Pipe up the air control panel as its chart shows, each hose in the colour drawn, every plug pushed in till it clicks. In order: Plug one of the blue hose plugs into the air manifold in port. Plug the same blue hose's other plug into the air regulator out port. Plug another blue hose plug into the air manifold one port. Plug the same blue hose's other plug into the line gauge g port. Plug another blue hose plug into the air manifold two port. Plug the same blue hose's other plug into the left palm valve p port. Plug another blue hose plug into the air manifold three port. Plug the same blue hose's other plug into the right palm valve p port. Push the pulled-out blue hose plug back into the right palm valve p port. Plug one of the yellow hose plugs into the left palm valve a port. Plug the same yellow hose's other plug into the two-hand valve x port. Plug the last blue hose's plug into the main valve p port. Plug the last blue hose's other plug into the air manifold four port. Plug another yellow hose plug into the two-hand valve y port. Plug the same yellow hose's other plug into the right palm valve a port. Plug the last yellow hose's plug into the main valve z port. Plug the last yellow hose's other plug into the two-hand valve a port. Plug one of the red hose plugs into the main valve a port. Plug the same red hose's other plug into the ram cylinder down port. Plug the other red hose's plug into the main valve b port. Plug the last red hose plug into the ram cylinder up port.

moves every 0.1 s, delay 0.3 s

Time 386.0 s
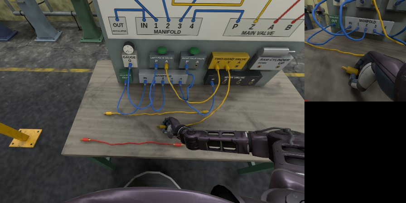C556 R511662319443582507510498600004t515525591i515546593m505537556r492534551l482533546e589594274 E502556

R505462496494507506500t504525482i507474476m500501498r500501498l500501499e516478499
R510465494491510508500e518477496
R513467494489512510500e519478491
R515468495489513511500e519478489
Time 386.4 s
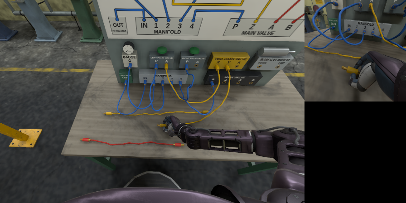C556 R511656319441581508512500599003t514526591i516547593m505537555r492534549l482533544e592591274 E502556

R515467497489513511500
R514468499489513511500
R514468501488514511500
R514468503488514511500
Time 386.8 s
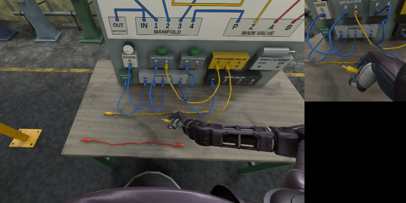C556 R516642317432573507527515595004t515526591i515547593m505538553r492535547l482534543e599582271 E502556

R514468505489513511500
R514467507489513511500
R514468509489513511500
R514470510488513511500
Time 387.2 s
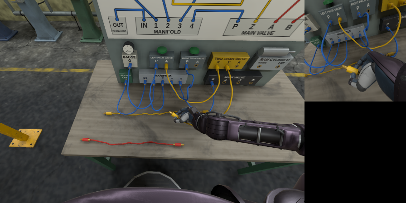C556 R522629317423564510540535585004t515526591i515547593m505538553r492535547l482534543e605574267 E502556

R514471512488514511500
R515472514488514511500
R515474517489514511500
R516477519489513511500
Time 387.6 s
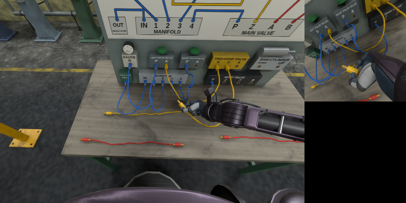C556 R528616321417553516547554569003t515526591i515547593m505538553r492535547l482534543e608565263 E502556

R515482522489513511500e501489501
R515486524489513511500t502524484r500501500l500501500e500492503
R515491526489514511500e497495508
R515497526488514510500
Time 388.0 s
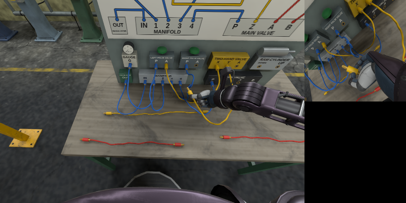C556 R534606328413543524549571550003t516527591i515547593m505538553r492535547l482534543e610560261 E502556

R514503527488514510500
R512507527489513511500
R511512527489513511500
R510515527489514510500
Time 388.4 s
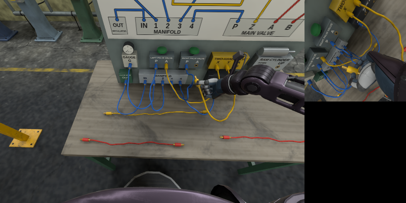C556 R541601338413534535545585528003t515527591i515547593m505538553r492536547l481535543e609558263 E502556

R509518526489514510500
R508520526490513510500
R506519527491511509500
R504516529492510507500
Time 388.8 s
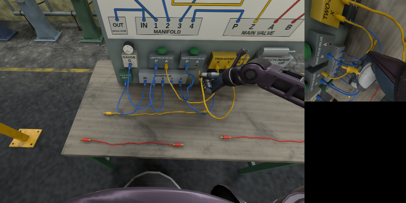C556 R546606349415528546534594507003t515527591i515547593m505538553r492536547l481535543e606560269 E502556

R502514530494508505500
R501511529495507504500
R500506518
R499501507499502501500
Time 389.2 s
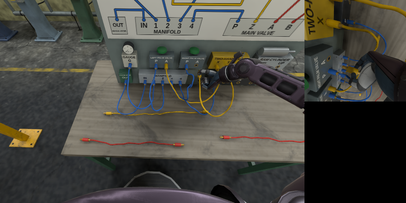C556 R549613361420524555521597490003t515527591i515547593m505538553r492536547l481535543e601565277 E502556

hold
hold
hold
hold
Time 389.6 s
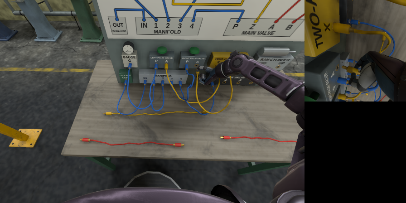C557 R550616369423523559516597484003t515527591i515548593m505538553r492536547l481535543e596568283 E502556

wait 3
R496499501
R494498504
R494498506
R497499506
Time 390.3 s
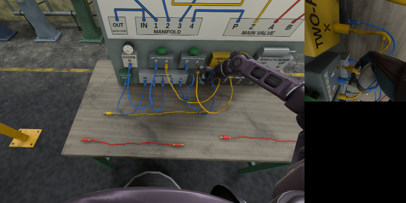C556 R550616369423523559516597484003t515527591i515548593m505538553r492536547l481535543e596568283 E502556

R498499507
R499499506
R499499504
hold
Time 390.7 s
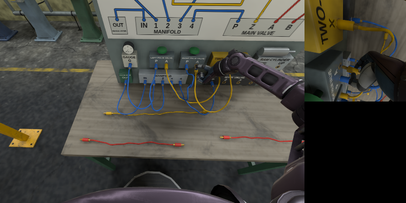C556 R548616371423523559516597484003t515527591i515548593m505538553r492536547l481535543e594568285 E502556

hold
hold
hold
R502499501501500500500
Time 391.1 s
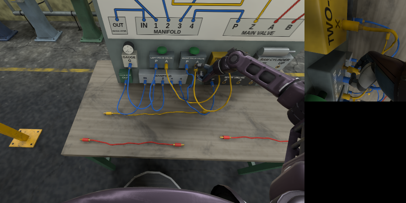C556 R548616373423523559516597484003t514527591i515548593m505538553r492536547l481535543e593569287 E502556

R504499501502500500500
R506499502502500500500
R506499503502500500500
R504499505
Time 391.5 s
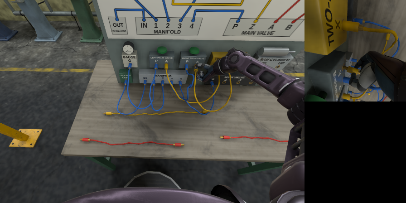C556 R549616374423523559516597484003t514527591i515548593m505538553r492536547l481535543e593569287 E502556

R502499507500500500500
R501498509499501500500
R501498509498501500500
R501498510497501500500
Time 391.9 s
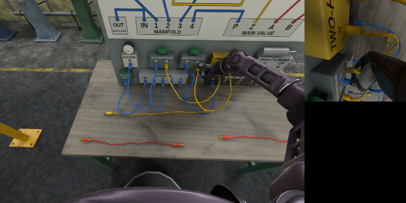C556 R550616375422521559516598486003t513527591i515548594m505538553r492536547l481535543e593569287 E502556

R501498511497501500500
R501498511497501500500
R501498511497501500500
hold
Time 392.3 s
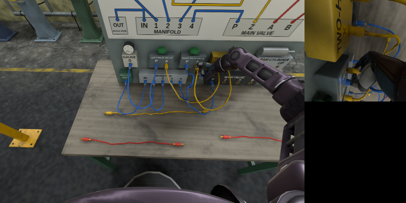C556 R551616377422524558516597482003t511527590i515548593m505538553r492536547l481535543e591570290 E502556

hold
hold
hold
hold
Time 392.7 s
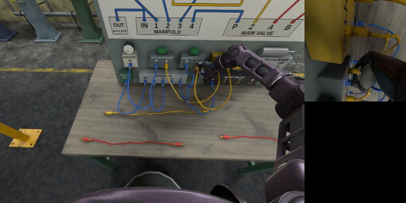C556 R551616378423526558516596478003t510527590i515548593m505538553r492536547l481535543e588569293 E502556

R500499501504500500500e506496496
R500499495507500500500e513498489
R500499494
R500499494
R500498495501500499500
Rt506524483
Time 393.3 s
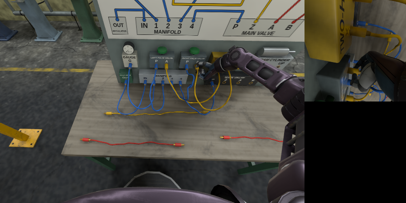C557 R551616376423523559516597484003t512527591i515548593m505538553r492536547l482535543e591568289 E502556

hold
hold
hold
hold
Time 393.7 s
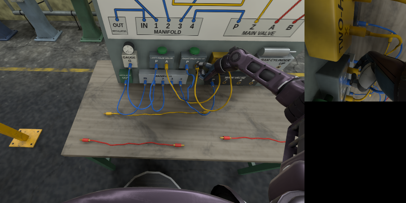C557 R550616376423523559517597485003t513527591i515548593m505538553r492536547l482535543e592568287 E502556

Rt504523485i506475479
Rt503512493i503488490m500499504r500498502l501499503
Rt502498498i500506497m500498507r500498507l501498505
Rt501492500i499512498m500500505r500499505l500498506
Rt500491501i498513499m500500503r500500503
Rt500493500m500500504r500500502l500499503
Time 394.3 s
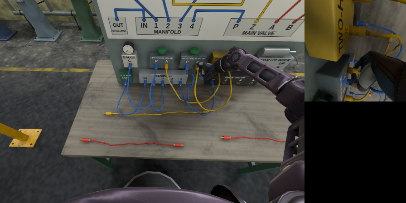C557 R550616375422522559517597485004t513526591i515548593m505537554r492536548l482535543e592568287 E502556

Rt500498500i500502500l500500503
Rt500501499i500499500r500500502
R503496493500499500500
R510490482501498500500l500500501
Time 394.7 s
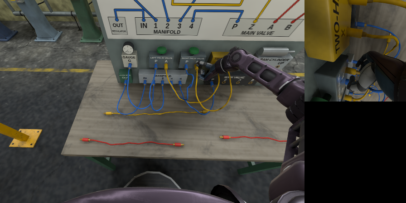C556 R551616375423522559517597485018t514518591i514561592m505536560r492534553l482533549e592568288 E502556

R512482471503495499500
R506474465504490499500l500500499
R498472464506486498500
R493476465508484497500
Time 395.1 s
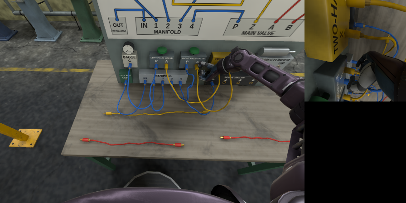C557 R553614372422522558517597485017t514518590i514560592m505536563r492534555l482533552e595568285 E502556

R490481466509483497500l500500499
R489485468509482497500
R487488469510482496500
R484492470510482496500
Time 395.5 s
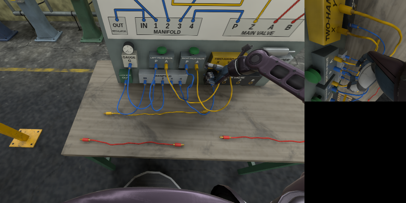C556 R553605359414521547522598496017t514519590i514560592m505536563r492534555l482533551e603563274 E502556

R481495471511482496500
R478498472511483496500
R476500473512484495500
R472503473512484495500e503499493
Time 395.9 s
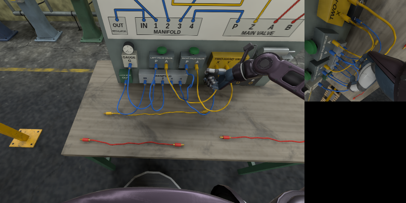C556 R548600346406521528526596515017t514519590i514560592m505536563r492534555l482533550e607562267 E502556

R469505474513484495500e501498498
R467507475514485495500
R464509475514486495500
R462510476514487494500
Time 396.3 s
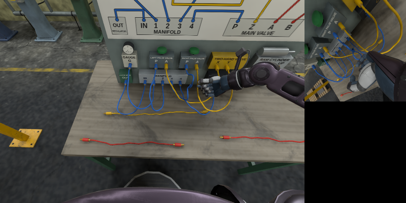C556 R539600334403524510526590536017t514519590i514560592m505536563r492534555l482533550e609561263 E502556

R461511477514487494500
R460513479515488494500
R458515482515489493500
R456517484516489492500
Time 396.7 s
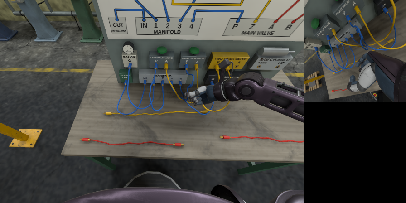C556 R525604324405531496523579557017t514519590i514560592m505536563r492534555l482533550e608562264 E502556

R454518487516490491500
R453519489517491491500
R452520492517492491500
R451522493516493490500e458535528
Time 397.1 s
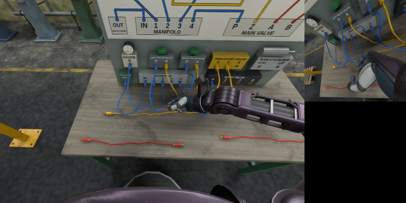C556 R509610317410541488519563576017t514519590i514560592m505536563r492534555l482533550e603570272 E502556

R450523495516493489500
R450524497515494489500
R451524500515494489500
R450526501514494489500e445524517
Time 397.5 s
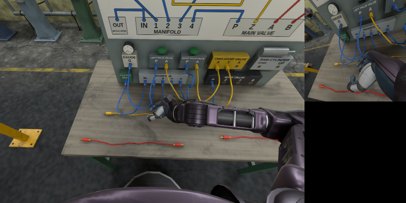C556 R491619313417555489516542590017t514519590i514560592m505536563r492534555l482533550e589584283 E502556

R450527504513495489500e443518515
R451529508512496489500e443515511
R453530511512496490500e445512507
R456531515511496490500e448509504
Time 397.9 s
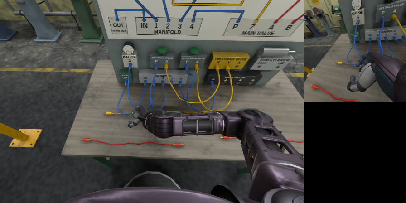C556 R472629313427569494512520597017t514519590i514560592m505536563r492534555l482533550e568596292 E502556

R464531519508497492500e456506502
R475530524505498494500e467503500
R487524522503499496500e480501499
R495513513e490500500
